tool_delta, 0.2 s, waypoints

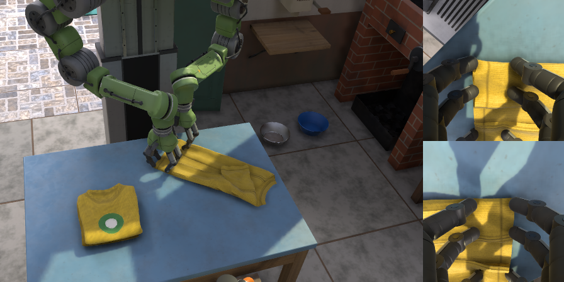R -71 1078 1025, 1 100 3, -91 0 41, 33, tips 18 -25 147, 18 25 146, -18 25 146, -18 -24 146. L -20 1079 1135, -1 100 -4, 92 0 -40, 34, tips 19 25 146, 18 -25 147, -18 -25 147, -18 24 146. Base. Camera 1096, 6 68 73, 100 -8 0

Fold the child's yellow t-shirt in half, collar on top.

R500500501500500500494t500504499i500497500m500497500r500504500 L500501501500500500494t500496500i500504500m500504500r500497500 B500500500
